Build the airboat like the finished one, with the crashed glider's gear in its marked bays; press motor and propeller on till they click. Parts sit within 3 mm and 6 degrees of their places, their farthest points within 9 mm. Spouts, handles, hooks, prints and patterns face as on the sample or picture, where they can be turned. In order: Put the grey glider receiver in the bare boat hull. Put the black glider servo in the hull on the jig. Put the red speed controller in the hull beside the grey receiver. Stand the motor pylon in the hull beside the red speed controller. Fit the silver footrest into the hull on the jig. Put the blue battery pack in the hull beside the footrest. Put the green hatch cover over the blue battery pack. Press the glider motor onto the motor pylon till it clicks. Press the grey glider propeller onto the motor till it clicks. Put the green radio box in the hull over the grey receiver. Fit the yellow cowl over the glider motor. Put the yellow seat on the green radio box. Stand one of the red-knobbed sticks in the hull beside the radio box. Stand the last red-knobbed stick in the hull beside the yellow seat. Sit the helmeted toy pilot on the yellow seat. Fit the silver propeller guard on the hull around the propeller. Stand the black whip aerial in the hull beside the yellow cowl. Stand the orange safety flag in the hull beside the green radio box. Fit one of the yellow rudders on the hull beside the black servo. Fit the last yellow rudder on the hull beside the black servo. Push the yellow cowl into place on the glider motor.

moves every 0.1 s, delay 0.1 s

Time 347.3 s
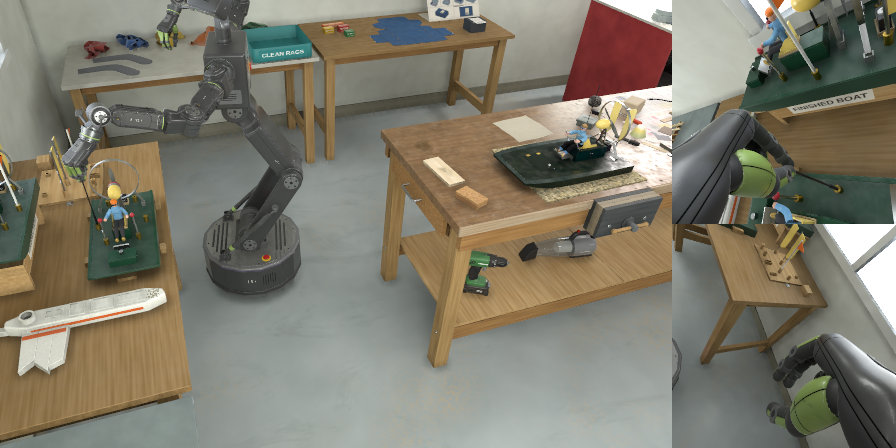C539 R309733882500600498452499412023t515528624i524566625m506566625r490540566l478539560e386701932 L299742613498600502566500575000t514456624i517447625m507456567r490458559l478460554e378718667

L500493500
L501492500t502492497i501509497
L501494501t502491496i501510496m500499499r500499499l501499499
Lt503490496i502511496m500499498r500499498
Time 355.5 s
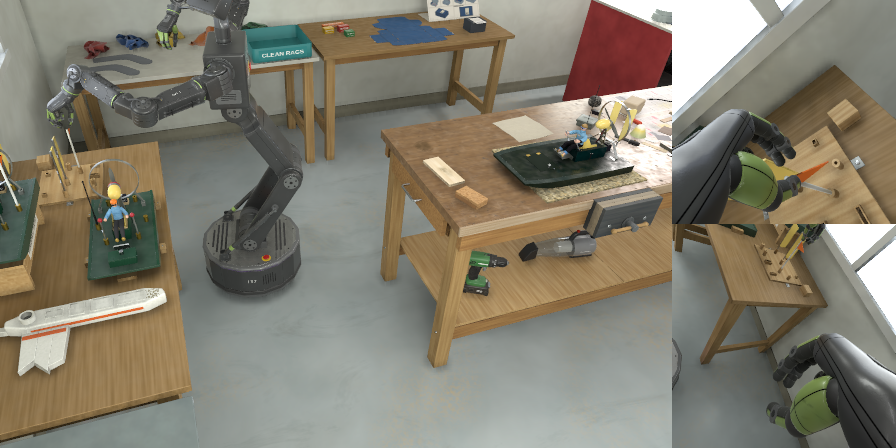C539 R309733882500600498452499412023t515528624i524566625m506566625r490540566l478539560e386700932 L243749717500600501595500532018t515469624i524436625m506437625r490460566l478461560e332723692

L502505501
L502511502499501500500
L501515502
L501515501t500496500i500505500m500505500
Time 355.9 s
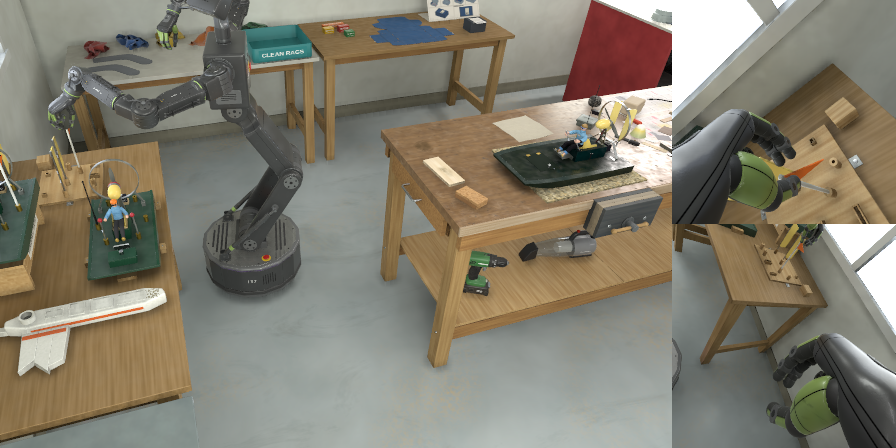C539 R309733882500600498452499412023t515528624i524566625m506566625r490540566l478539560e386700932 L243752718500600501595500531018t515469624i524436625m506437625r490460566l478461560e333725692

L501512500
L501508499t500496500i500506500m500505500
L502504499t499496500i500506500m500505500
Li500506500m500505500
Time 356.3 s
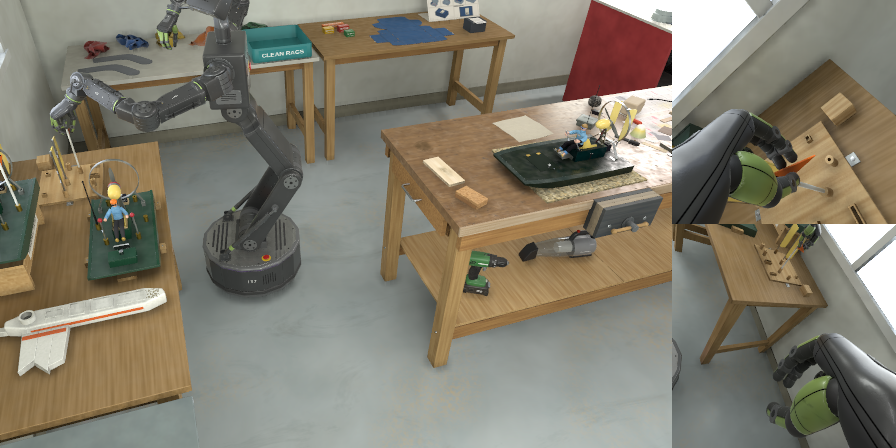C539 R309733882501600498452499412023t515528624i524566625m506566625r490540566l478539560e386700932 L243757718500600501595500531008t516465624i524442626m506442625r490460566l478461560e333727692

Lt500496500i500506500m500505500
Lt500496500i500505500m500505500
Lt500496500
Lt500497499i499503499m500501499
